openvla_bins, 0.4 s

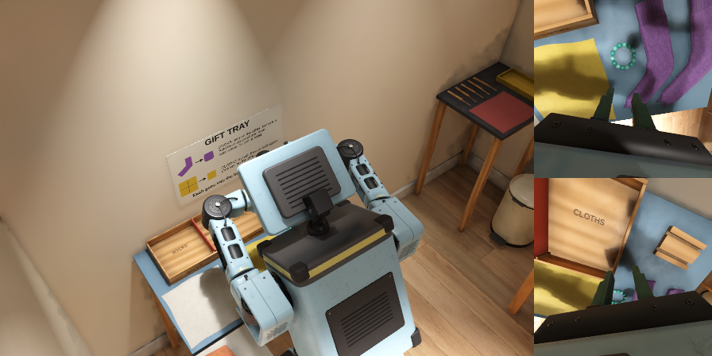R 0 85 1991, 2 68 74, 39 -68 62, 32. L 120 188 1889, 3 68 73, 99 -14 9, 32. Base. Camera 1623, -3 -68 -73

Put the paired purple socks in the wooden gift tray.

128 128 128 128 128 128 75 128 128 128 128 128 128 74 127 125 82
